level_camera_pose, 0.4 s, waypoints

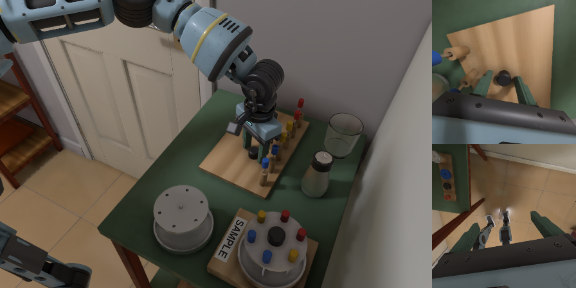R -198 708 75, 0 100 0, -10 0 -99, 110. L 88 595 540, -1 100 -1, -54 0 84, 49. Base. Camera 1474, -1 73 69, 100 1 0
R450677269500600500490500401110 L522649385499600499446500584049 B500500500

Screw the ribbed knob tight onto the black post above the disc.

L522649385499600499446500584009
